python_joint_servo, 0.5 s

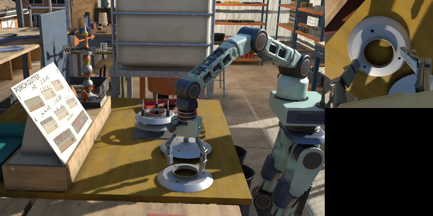R joints -43 62 -2 57 2 62 -23, 513 440 935, -1 -1 -100, 90 -43 0, 112. Torso joints 437. Base. Camera 556 1664 1548, 3 -95 -31, -100 -4 1
arm.servo_j([-0.758, 1.077, -0.038, 0.992, 0.033, 1.087, -0.400])
arm.gripper.move(0.112)
torso.move(0.437)
base.move(0.000, 0.000, 0.000)

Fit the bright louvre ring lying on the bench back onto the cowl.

arm.servo_j([-0.755, 1.078, -0.038, 1.000, 0.043, 1.072, -0.411])
